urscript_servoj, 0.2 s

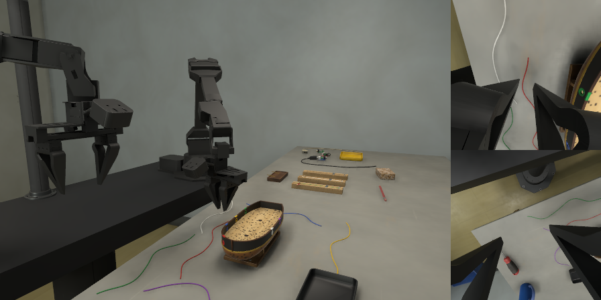R joints 50 7 91 -1 82 50, 312 -173 203, 1 -2 -100, 0 100 -2, 66. L joints 44 20 103 0 57 -55, 354 182 56, 0 0 -100, 99 -16 0, 20. Camera 798 -468 355, -54 82 -19, 83 55 -1
servoj([0.8762, 0.1224, 1.5948, -0.0178, 1.4386, 0.8765]) # right
rq_move(0) # right
servoj([0.7743, 0.3492, 1.7907, 0.0038, 1.0015, -0.9574]) # left
rq_move(176) # left

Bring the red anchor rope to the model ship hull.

servoj([0.7760, 0.3633, 1.7972, 0.0012, 0.9809, -0.9574]) # left
